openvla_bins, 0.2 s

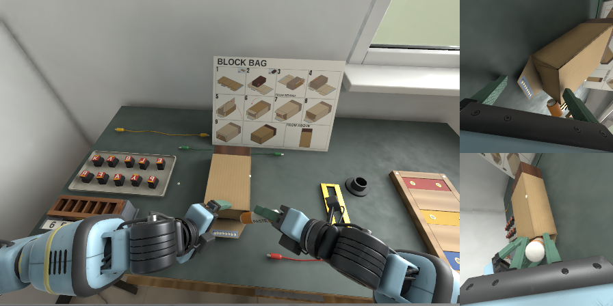R 81 146 500, -61 -11 78, 61 57 55, 27. L -39 181 523, 41 16 90, 50 -86 -8, 109. Base. Head 0 49. Camera 563, 0 -66 -75

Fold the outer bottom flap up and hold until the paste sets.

128 128 128 128 128 128 1 130 125 128 128 128 128 254 128 128 128 128 128
